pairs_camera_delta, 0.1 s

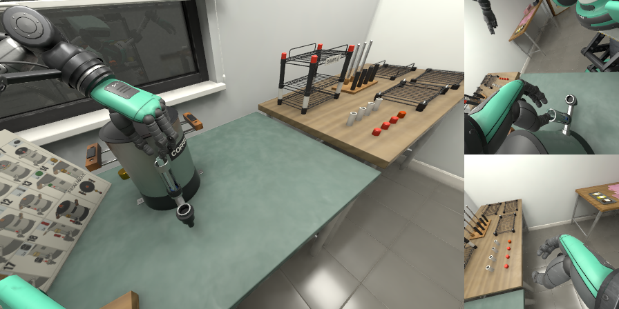R 524 -166 196, -8 21 97, 99 -5 9, 35, tips 15 22 125, 24 71 126, 7 72 125, -10 40 66, -21 39 60. L -154 -9 337, 11 74 66, -97 -5 22, 20, tips 15 -29 124, 24 -64 126, 6 -64 125, -10 -41 66, -21 -39 60. Base. Head 20 24. Camera 1180, -9 -77 -63

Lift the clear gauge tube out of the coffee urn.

R: position x=+0 y=+0 z=+0 thumb thumb_x=+0 thumb_y=+0 thumb_z=+0 index index_x=+0 index_y=+0 index_z=+0 middle middle_x=+0 middle_y=+0 middle_z=+0 ring ring_x=+0 ring_y=+1 ring_z=+0 little little_x=+0 little_y=+0 little_z=+0 | L: position x=-1 y=+1 z=+0 thumb thumb_x=+0 thumb_y=+0 thumb_z=+0 index index_x=+1 index_y=+0 index_z=+0 middle middle_x=+0 middle_y=+1 middle_z=+0 ring ring_x=+0 ring_y=+0 ring_z=+0 little little_x=+0 little_y=+0 little_z=+0 | base forward=+0 left=+0 turn_left=+0.0
